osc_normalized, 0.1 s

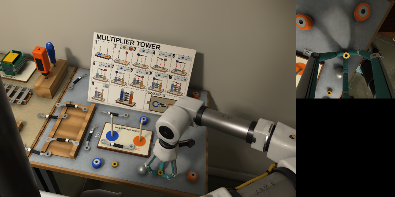R 365 -208 13, 0 0 -100, -99 12 0, 14, tips 0 -12 200, 13 8 200, -12 7 200. Base. Camera -75 -163 870, 67 5 -74, 17 -98 9

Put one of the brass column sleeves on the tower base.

[0.000, 0.000, 0.030, 0.000, 0.000, 0.000, 1.00, 0.000, -0.007, 0.002, 0.011, 0.006, 0.005, -0.013, 0.004, 0.001, 0.000, 0.000, 0.000]
